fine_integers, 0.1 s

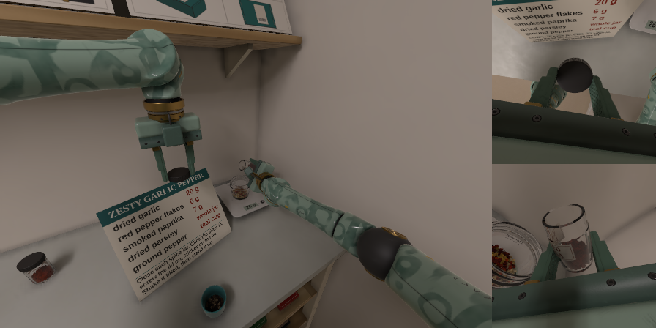R 807 -101 148, 96 28 -6, 18 -43 88, 42. L 525 99 305, 0 1 -100, 37 -93 -1, 46. Base. Camera 170 -11 508, 87 -10 -48, -12 -99 0
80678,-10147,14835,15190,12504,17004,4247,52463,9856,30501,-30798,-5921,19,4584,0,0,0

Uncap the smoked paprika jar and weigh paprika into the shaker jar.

82112,-10805,14542,13787,13404,15867,3305,52435,9865,30512,-30804,-5922,24,3611,7,-19,0
